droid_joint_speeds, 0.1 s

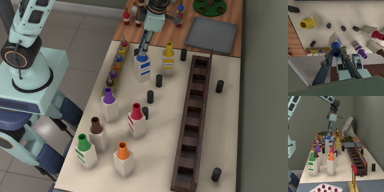R joints -3 24 27 98 -7 74 19, 405 189 1017, -24 -5 -97, 24 -97 -1, 26. Torso joints 340. Base. Camera 606 -750 1903, -13 62 -77, 98 20 0

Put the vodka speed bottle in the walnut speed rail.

[0.10, 0.04, -0.17, -0.23, 0.19, 0.12, 0.36, 1.00, 0.000, 0.000, 0.000, 0.00]
